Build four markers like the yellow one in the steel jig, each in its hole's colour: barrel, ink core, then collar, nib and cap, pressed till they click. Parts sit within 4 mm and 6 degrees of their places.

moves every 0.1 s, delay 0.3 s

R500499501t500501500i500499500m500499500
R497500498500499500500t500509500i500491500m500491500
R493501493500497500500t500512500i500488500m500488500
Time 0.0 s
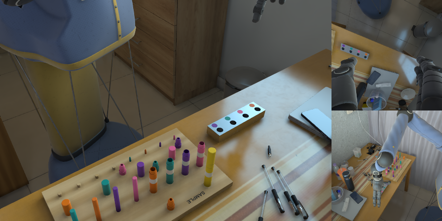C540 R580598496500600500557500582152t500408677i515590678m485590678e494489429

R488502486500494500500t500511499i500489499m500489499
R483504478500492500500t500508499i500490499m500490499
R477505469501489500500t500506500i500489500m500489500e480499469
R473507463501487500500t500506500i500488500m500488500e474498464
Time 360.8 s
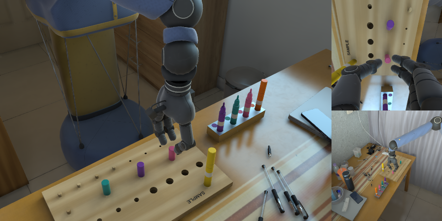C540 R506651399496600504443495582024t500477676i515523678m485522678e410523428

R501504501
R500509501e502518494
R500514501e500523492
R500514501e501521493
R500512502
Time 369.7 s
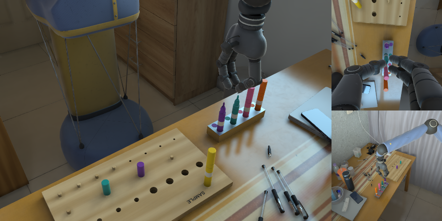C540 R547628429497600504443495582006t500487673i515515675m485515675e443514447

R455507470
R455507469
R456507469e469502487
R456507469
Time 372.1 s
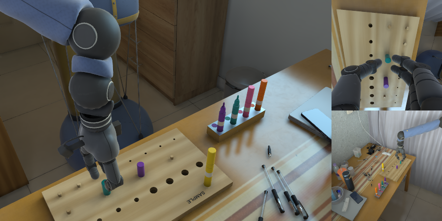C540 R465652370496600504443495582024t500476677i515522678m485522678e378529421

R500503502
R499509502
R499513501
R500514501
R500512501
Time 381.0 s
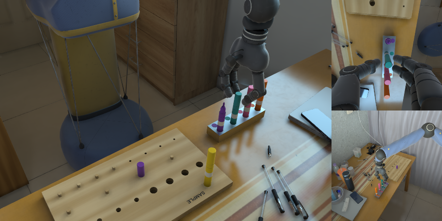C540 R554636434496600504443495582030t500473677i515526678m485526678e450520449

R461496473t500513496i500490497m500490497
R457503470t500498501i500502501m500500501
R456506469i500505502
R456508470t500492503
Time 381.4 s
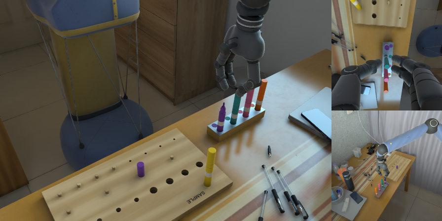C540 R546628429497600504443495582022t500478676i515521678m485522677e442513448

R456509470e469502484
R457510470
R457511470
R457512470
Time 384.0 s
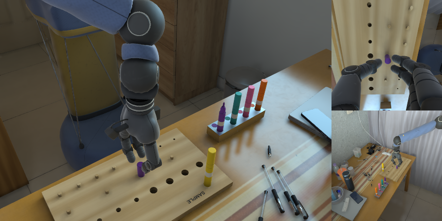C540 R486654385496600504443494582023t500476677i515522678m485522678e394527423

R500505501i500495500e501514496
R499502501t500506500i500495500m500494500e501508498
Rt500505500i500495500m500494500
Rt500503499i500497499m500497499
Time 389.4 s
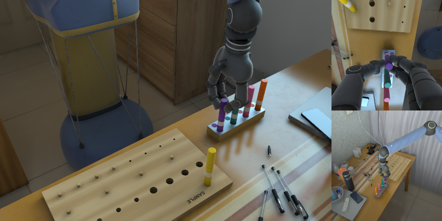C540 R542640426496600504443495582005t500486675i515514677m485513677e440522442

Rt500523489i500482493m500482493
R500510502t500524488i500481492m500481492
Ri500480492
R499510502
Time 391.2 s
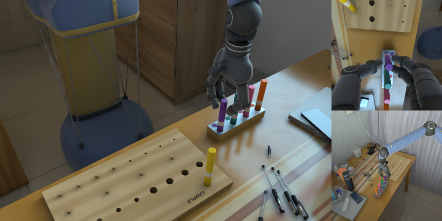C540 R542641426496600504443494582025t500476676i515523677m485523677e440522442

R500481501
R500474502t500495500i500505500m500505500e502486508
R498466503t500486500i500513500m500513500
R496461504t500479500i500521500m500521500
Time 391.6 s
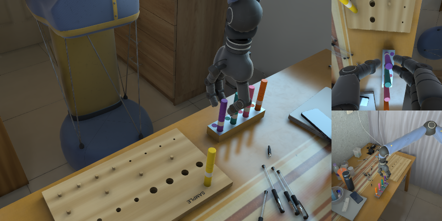C540 R542639426496600504443495582030t500473676i515525678m485526678e440521442

R493459506t500475500i500525500m500525500
R489460509t500474500i500527500m500527500
R486463512t500474500i500527500m500527500e489469512
R485467513t500474500i500526500m500526500e489468514
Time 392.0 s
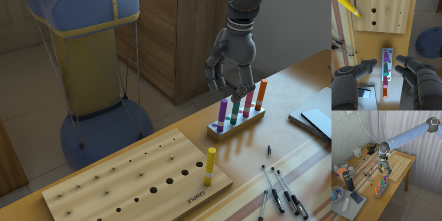C540 R541626426497600504443495582055t500460676i515537678m485537678e438513445

R487472512t500473500i500526500m500526500e490478509
R489480509t500485501i500514500m500514500
R493487506t500494501i500510499m500510499
R495492505t500495499
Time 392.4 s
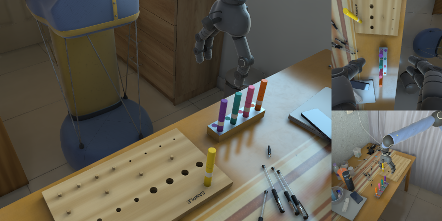C540 R536610430497600504443495582122t500427677i515571679m485572679e431499449

R498495503t500497499
Rt500498499
hold
hold
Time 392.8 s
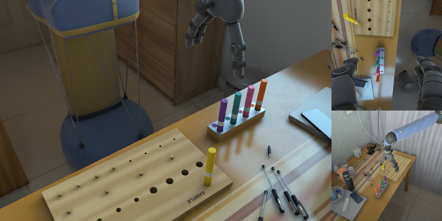C540 R532604433497600504443495582152t500410677i515590678m485590678e427495450

hold
hold
hold
hold
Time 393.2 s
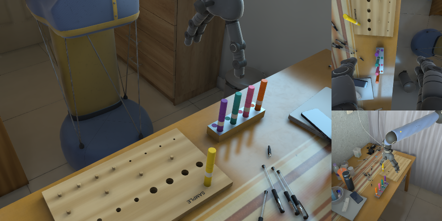C540 R532604433496600504443495582152t500408677i515590678m485591678e427495450

hold
hold
hold
hold
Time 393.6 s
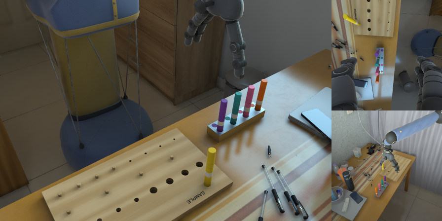C540 R532604433496600504443495582152t500408677i515590678m485591678e427495450

hold
hold
hold
hold
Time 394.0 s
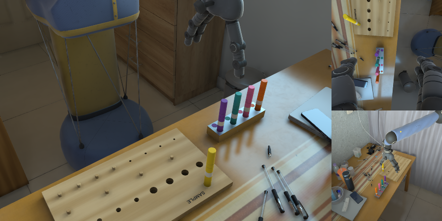C540 R532604433496600504443495582152t500408677i515590678m485591678e427495450

done
